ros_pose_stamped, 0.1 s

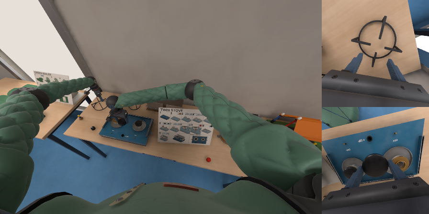R 629 265 155, -1 0 -100, 25 97 -1, 71. L 966 553 86, 0 -1 -100, 83 55 0, 70. Base. Head -4 49. Camera 147 1 858, 65 -5 -76, -7 -100 0
right_pose: {position: {x: 0.6289, y: 0.2649, z: 0.1548}, orientation: {x: -0.124, y: -0.992, z: 0.003, w: 0.006}}
right_gripper: {position: 0.0712}
left_pose: {position: {x: 0.9665, y: 0.5526, z: 0.0857}, orientation: {x: 0.472, y: 0.881, z: -0.003, w: 0.003}}
left_gripper: {position: 0.0701}
base: {forward: 0.0000, left: 0.0000, turn_left: 0.000}
head: {pan: -0.068, tilt: 0.848}

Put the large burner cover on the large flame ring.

right_pose: {position: {x: 0.6683, y: 0.3139, z: 0.1419}, orientation: {x: -0.124, y: -0.992, z: 0.000, w: 0.002}}
right_gripper: {position: 0.0612}
left_pose: {position: {x: 0.9668, y: 0.5527, z: 0.0857}, orientation: {x: 0.472, y: 0.881, z: -0.003, w: 0.003}}
base: {forward: -0.0001, left: 0.0001, turn_left: 0.000}
